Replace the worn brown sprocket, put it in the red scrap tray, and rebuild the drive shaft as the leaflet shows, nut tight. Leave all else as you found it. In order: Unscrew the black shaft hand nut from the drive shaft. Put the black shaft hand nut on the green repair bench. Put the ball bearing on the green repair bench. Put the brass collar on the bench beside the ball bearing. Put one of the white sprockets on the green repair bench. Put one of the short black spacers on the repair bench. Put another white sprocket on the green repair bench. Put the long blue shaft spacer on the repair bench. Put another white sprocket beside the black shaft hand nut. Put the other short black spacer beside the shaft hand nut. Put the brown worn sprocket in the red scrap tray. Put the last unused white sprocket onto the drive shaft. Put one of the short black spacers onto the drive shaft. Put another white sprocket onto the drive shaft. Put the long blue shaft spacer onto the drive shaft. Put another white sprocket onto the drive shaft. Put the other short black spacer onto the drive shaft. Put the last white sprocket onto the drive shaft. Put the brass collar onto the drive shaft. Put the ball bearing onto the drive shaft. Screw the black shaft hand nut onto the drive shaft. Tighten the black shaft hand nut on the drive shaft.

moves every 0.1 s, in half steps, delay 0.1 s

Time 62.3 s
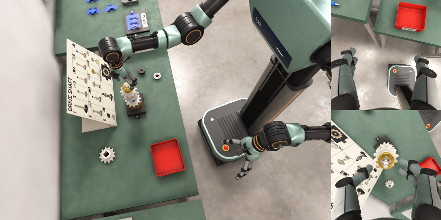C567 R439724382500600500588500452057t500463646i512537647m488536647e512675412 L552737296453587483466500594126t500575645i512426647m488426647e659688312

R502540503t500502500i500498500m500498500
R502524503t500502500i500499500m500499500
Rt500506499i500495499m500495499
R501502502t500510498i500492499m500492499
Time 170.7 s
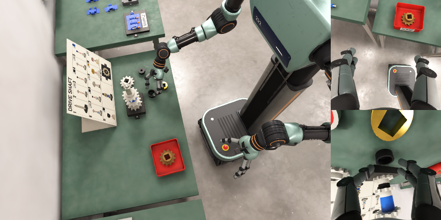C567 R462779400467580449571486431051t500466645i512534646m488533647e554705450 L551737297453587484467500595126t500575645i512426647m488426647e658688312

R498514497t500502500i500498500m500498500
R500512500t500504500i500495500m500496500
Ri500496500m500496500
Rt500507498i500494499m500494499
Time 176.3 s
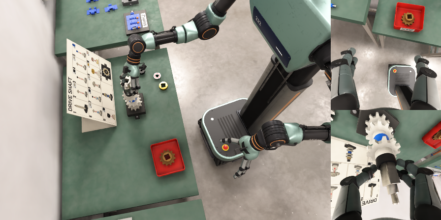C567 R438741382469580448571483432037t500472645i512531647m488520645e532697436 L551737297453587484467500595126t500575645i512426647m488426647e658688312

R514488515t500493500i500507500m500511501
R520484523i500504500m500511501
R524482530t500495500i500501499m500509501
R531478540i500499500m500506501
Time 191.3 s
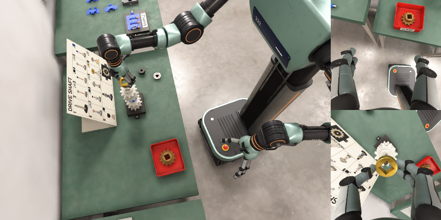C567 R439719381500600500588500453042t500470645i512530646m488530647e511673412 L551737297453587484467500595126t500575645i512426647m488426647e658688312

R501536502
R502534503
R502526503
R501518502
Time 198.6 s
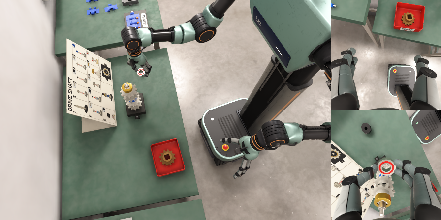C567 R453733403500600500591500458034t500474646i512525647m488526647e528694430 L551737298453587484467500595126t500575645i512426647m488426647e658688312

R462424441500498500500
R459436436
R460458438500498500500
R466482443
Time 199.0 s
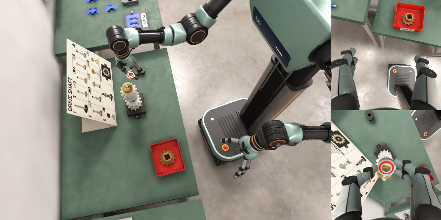C567 R444719390500600500592500460034t500474646i512525647m488526647e517683419 L551737297453587484467500595126t500575645i512426647m488426647e658688312

R475494457
R483498473
R492500488
hold
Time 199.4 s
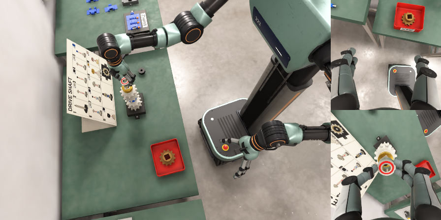C567 R439718382501600500592499460034t500474646i512525647m488526647e511674413 L551737297453587484467500595126t500575645i512426647m488426647e658688312

hold
hold
hold
hold
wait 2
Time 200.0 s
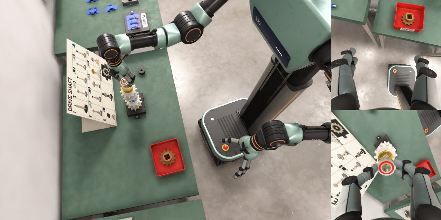C567 R439718382500600500592500460034t500474646i512525647m488526647e511673412 L551737297453587484467500595126t500575645i512426647m488426647e658688312

R503506505
R503514505
R502522503
R501522502
R501518502
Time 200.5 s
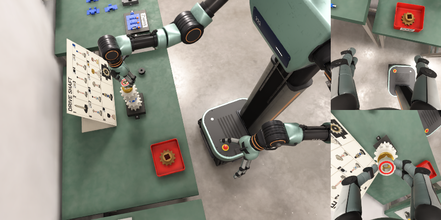C567 R439721382500600500592499460034t500474646i512525647m488526647e511674413 L551737297453587484467500595126t500575645i512426647m488426647e658688312

R501514502
R501512502
R504514502
R503514501
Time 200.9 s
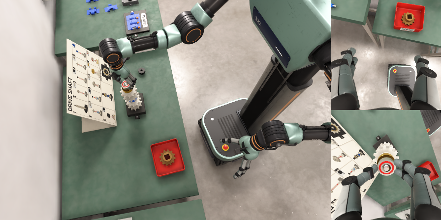C567 R439725382500600500592499460034t500474646i512525647m488526647e512674413 L551737297453587484467500595126t500575645i512426647m488426647e658688312

R503510501
R503504501
hold
hold
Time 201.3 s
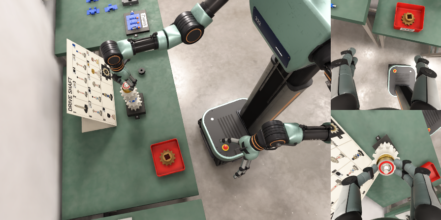C567 R439728382500600500592500460034t500474646i512525647m488526647e512675413 L551737297453587484467500595126t500575645i512426647m488426647e658688312

Rt500505499i500496499m500496499
R502496503t500501500i500500501m500500501
Rt500498500i500502500m500502500
R502492503t500497500i500503500m500503500
R503482501t500496499i500504499m500504499
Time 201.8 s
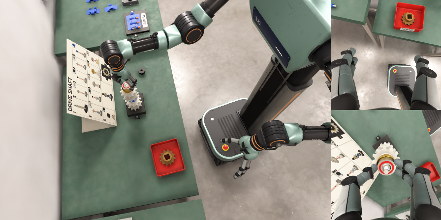C567 R439727382500600500592500460037t500472646i512526647m488527647e512675413 L551737297453587484467500595126t500575645i512426647m488426647e658688312

R501468502t500493500i500507500m500507500
R502456503t500494500
R502452511i500505500m500504500
R506464527501498502500
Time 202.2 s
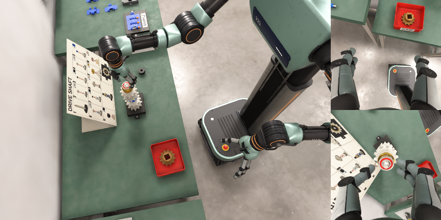C567 R439721382500600500592500460050t500466646i512532647m488534647e512674413 L551737297453587484467500595126t500575645i512426647m488426647e658688312

R508482545
R510504563
R509522573
R511548576499498498500
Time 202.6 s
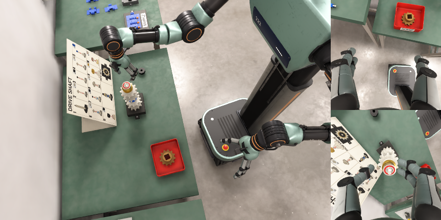C567 R440719392499600500592501461052t500465646i512534647m488534647e513678417 L551737297453587484467500595126t500575645i512426647m488426647e658688312

R511566569
R511580569500498500500
R511580565
R512584566500498500500
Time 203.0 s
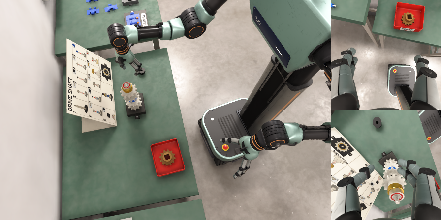C567 R442733407500600500593500462052t500465646i512534647m488534647e517685429 L551737298453587484467500595126t500575645i512426647m488426647e658688312

R509582566500498500500
R510584567
R510582567501498502500
R511582565
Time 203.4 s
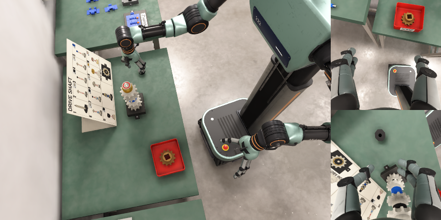C567 R443751420500600500593500463052t500465646i512534647m488534647e520690438 L551737298453587484467500595126t500575645i512426647m488426647e658688312

R511578562500498500500
R509568554500498500500
R508556545
R505538533
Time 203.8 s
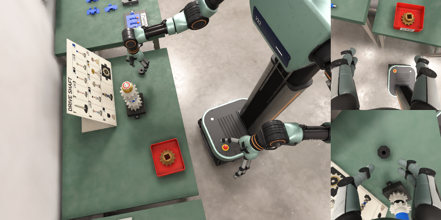C567 R445767432500600500594500465052t500465646i512534647m488534647e522691445 L551737298453587484467500595126t500575645i512426647m488426647e658688312

R505524523
R505510511
hold
hold
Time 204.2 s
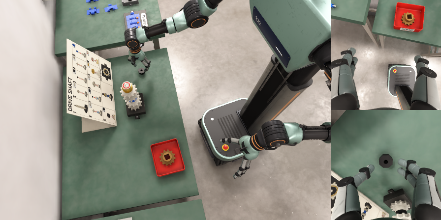C567 R446772437500600500594500465052t500465646i512534647m488534647e521690447 L551737298453587484467500595126t500575645i512426647m488426647e658688312

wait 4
R501498497
hold
hold
R501498502500498500500
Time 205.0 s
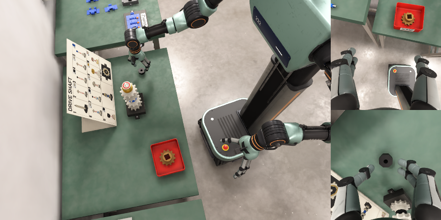C567 R445771436500600500594500465052t500465646i512534647m488534647e521690446 L551737298453587484467500595126t500575645i512426647m488426647e658688312

hold
R501500502
R503516501500504500500
R503532501500506500500t500505500i500496500m500495500
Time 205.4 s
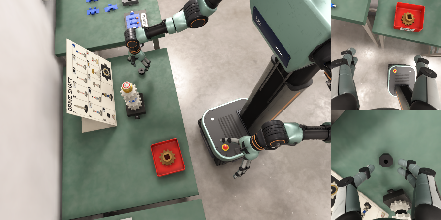C567 R445772436500600500594500466052t500465646i512534647m488534647e521690446 L551737298453587484467500595126t500575645i512426647m488426647e658688312

R502540499498506501500t500511500i500489500m500489500
R500536500499506503500t500504499i500497499m500497499
R502528499t500503500i500498500m500497500
R502518499t500501500i500499500m500499500
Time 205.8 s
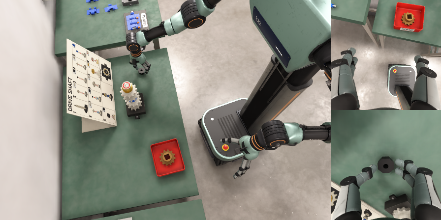C567 R445779436500600500592500462038t500472646i512528647m488528647e518687444 L551737298453587484467500595126t500575645i512426647m488426647e658688312

R502508499500500500500t500506499i500496500m500495499
Rt500509498i500493499m500492499
R501498502t500511497i500492498m500492498
hold
